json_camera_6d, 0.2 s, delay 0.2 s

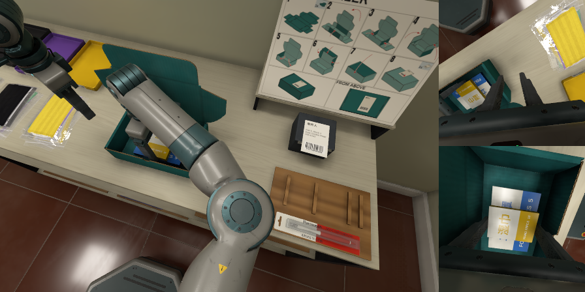R -189 -14 665, 0 44 90, -27 86 -42, 109. L -381 -102 578, -1 44 90, -79 -56 27, 39. Base. Camera 629, 0 -44 -90
{"right": {"position": [-0.189, -0.014, 0.665], "rotation": [0.963, 0.245, -0.117, -0.271, 0.864, -0.424], "gripper": 0.109}, "left": {"position": [-0.381, -0.102, 0.578], "rotation": [-0.619, 0.703, -0.350, -0.786, -0.557, 0.270], "gripper": 0.039}, "base": [0.000, 0.000, 0.000]}

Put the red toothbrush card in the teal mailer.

{"right": {"position": [-0.189, -0.018, 0.655], "rotation": [0.963, 0.244, -0.118, -0.271, 0.863, -0.425], "gripper": 0.124}, "left": {"position": [-0.381, -0.102, 0.578], "rotation": [-0.619, 0.703, -0.350, -0.786, -0.557, 0.269], "gripper": 0.039}, "base": [0.000, 0.000, 0.000]}
